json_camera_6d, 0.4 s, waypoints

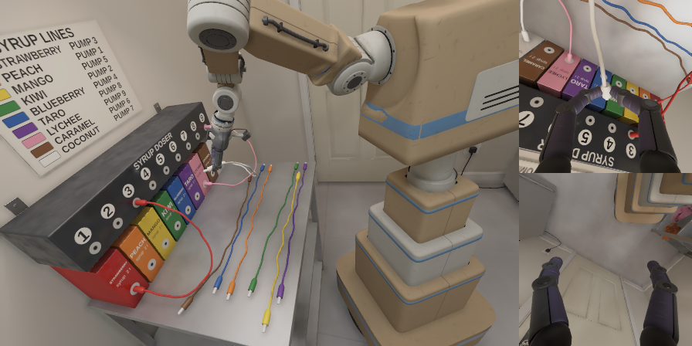R 750 -425 870, 22 79 57, -94 32 -8, 126, tips 0 -74 146, 0 74 147. L -144 -25 756, -27 71 65, 24 70 -67, 8, tips 0 13 145, 0 -11 145. Base. Camera 609, -22 -79 -57
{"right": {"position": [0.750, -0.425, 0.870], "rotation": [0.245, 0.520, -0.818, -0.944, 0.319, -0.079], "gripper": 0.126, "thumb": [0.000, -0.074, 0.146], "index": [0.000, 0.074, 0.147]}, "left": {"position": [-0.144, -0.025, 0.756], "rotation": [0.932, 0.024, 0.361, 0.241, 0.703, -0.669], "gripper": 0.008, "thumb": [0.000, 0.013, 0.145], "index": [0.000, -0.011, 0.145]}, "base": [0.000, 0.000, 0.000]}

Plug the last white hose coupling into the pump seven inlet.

{"right": {"position": [0.750, -0.425, 0.870], "rotation": [0.245, 0.521, -0.818, -0.945, 0.318, -0.080], "gripper": 0.126, "thumb": [0.000, -0.074, 0.146], "index": [0.000, 0.074, 0.147]}, "left": {"position": [-0.146, -0.114, 0.798], "rotation": [0.959, 0.207, 0.193, -0.014, 0.715, -0.699], "gripper": 0.000, "thumb": [0.000, -0.015, 0.129], "index": [0.000, 0.029, 0.118]}, "base": [0.000, 0.000, 0.000]}
